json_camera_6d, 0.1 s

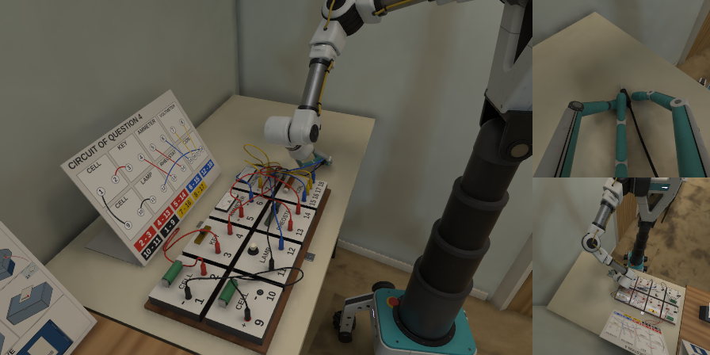R 179 -53 1242, 48 25 84, 15 92 -36, 21, tips 0 -2 198, 24 14 200, 18 -10 178. Base. Camera 711, 0 -80 -60
{"arm": {"position": [0.179, -0.053, 1.242], "rotation": [0.865, -0.296, -0.405, 0.148, 0.922, -0.358], "gripper": 0.021, "thumb": [0.000, -0.002, 0.198], "index": [0.024, 0.014, 0.200], "middle": [0.018, -0.010, 0.178]}, "base": [0.000, 0.000, 0.000]}

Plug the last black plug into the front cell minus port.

{"arm": {"position": [0.179, -0.052, 1.243], "rotation": [0.865, -0.297, -0.404, 0.148, 0.921, -0.360], "gripper": 0.012, "thumb": [0.000, -0.002, 0.198], "index": [0.011, 0.006, 0.196], "middle": [0.018, -0.011, 0.178]}, "base": [0.000, 0.000, 0.000]}
